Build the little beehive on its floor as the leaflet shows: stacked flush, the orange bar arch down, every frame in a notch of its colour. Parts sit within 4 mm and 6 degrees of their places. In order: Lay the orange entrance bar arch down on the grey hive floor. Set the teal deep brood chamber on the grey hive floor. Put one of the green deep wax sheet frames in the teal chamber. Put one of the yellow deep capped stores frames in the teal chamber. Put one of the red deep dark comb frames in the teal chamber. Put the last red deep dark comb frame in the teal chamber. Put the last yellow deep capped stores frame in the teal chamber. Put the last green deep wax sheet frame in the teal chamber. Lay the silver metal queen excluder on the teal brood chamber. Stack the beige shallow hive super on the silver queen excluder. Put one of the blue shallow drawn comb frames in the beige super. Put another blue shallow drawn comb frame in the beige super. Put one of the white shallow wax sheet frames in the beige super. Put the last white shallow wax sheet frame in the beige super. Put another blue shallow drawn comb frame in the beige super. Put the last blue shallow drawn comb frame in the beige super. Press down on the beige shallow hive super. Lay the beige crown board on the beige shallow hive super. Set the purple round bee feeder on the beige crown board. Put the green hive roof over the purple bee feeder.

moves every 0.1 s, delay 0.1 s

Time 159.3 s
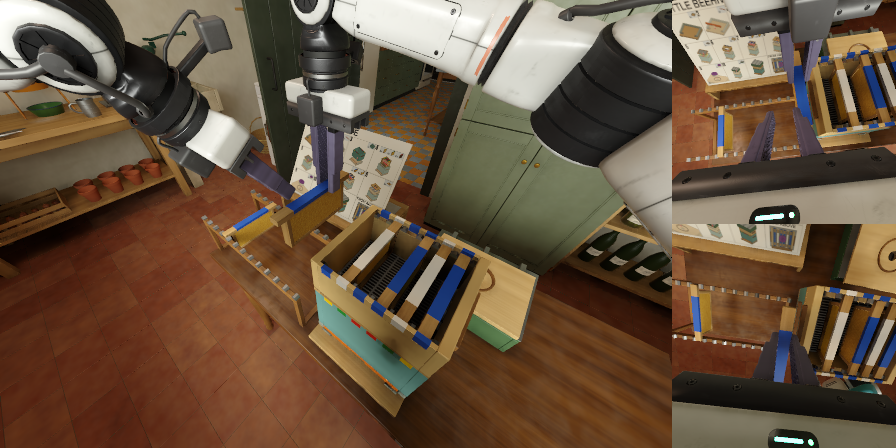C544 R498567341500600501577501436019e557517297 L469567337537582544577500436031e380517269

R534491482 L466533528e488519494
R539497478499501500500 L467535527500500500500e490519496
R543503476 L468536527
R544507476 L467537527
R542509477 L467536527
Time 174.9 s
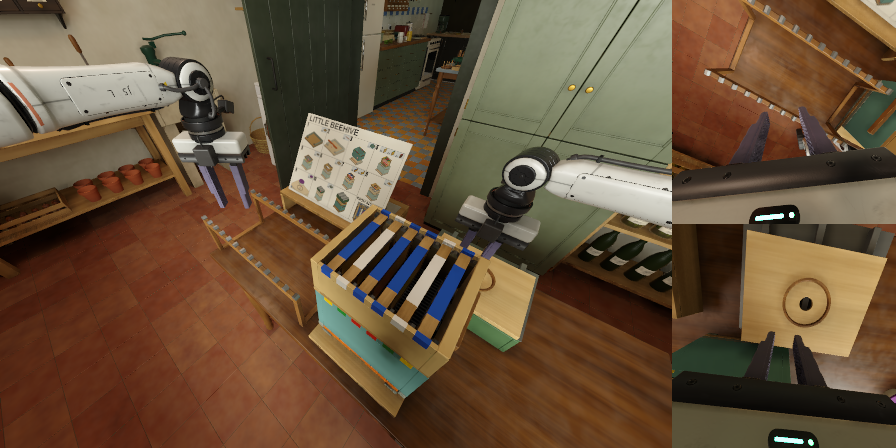C544 R578622331499600499576500435031e621543270 L435596359500600500600500496050e404524292

L501500500 B500500467
L502500500 B499500455
R502500499 B499500445
L501499500 B499500437
B499500431
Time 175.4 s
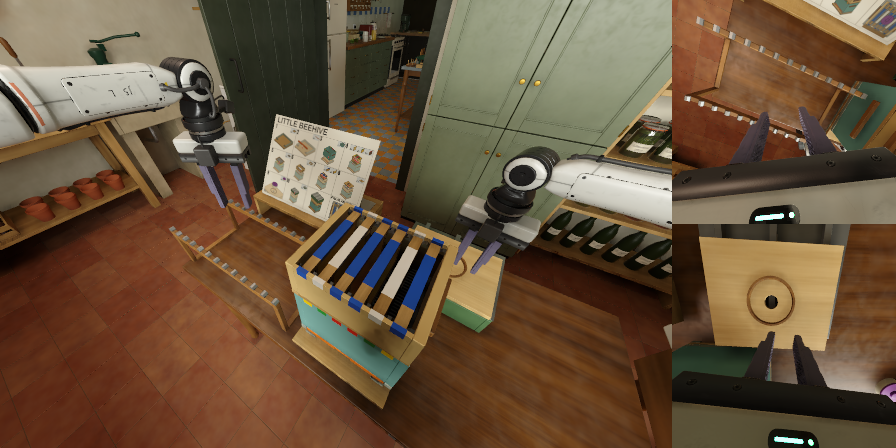C544 R578622331499600499576500435031e622543267 L436596360500600500600500496050e406524294

L501500501 B499500427
B499500426
B499500428
B499500433
B499500439
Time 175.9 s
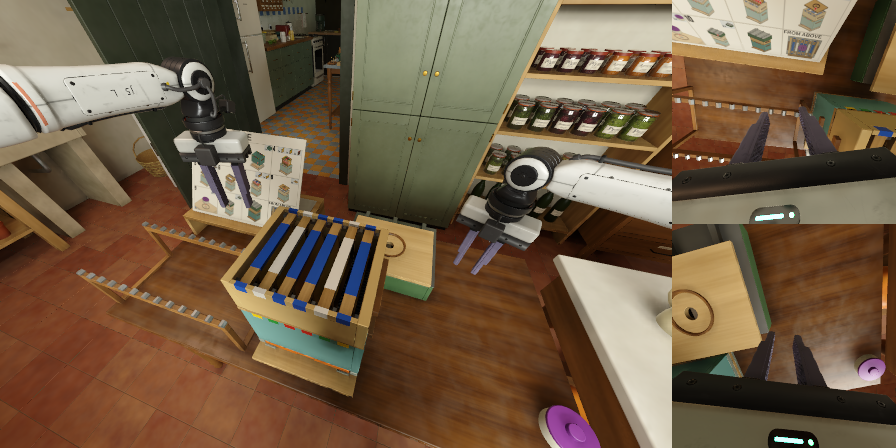C544 R578622331499600499576500435031e622543267 L436596360500600500600500496050e406524294

B500500448
B500500459
R499500501 L499500500 B500500472
L498500499 B499500485
R498500501 L498500499 B504500492
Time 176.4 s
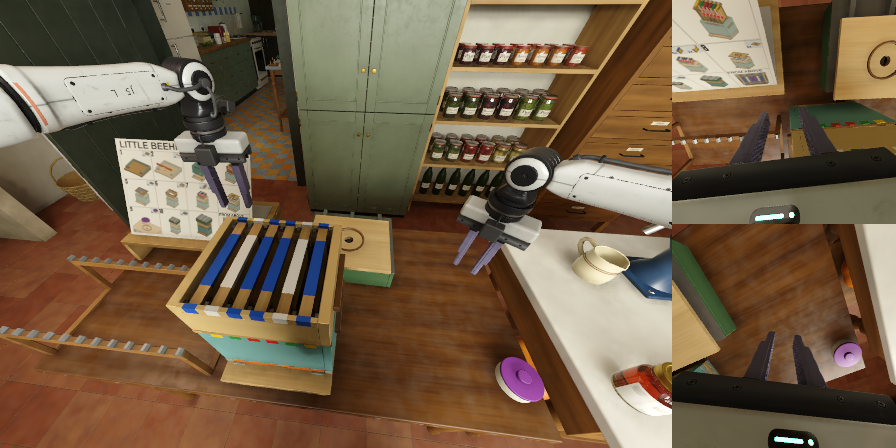C544 R578622331499600499576500435031e620543270 L436596360500600500600500496050e404524292

R499500500 B517500487
B531500476
B538499470
R501501501500500500500 B534499473
B520499484
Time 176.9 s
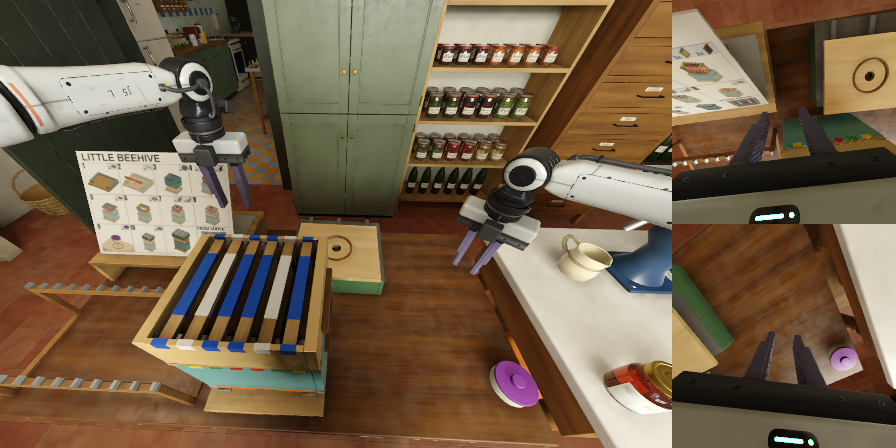C544 R578622331499600499576500435031e621543270 L436596359500600500600500496050e404524293

hold
R499498498
hold
hold
hold
